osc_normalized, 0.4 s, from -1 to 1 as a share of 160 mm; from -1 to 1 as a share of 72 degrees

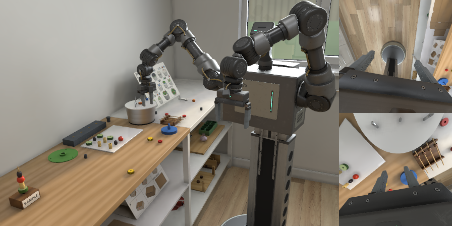R 171 -671 161, -1 0 -100, -99 17 1, 46. L 454 56 300, 0 0 -100, 0 -100 0, 110. Base. Camera 1425 588 743, -71 -62 -34, -64 76 -4

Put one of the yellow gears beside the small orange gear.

[0.356, 0.367, -0.241, 0.001, -0.001, 0.197, 0.17, 0.000, 0.000, 0.000, 0.000, 0.000, 0.000, -1.00, 0.000, 0.000, 0.000]
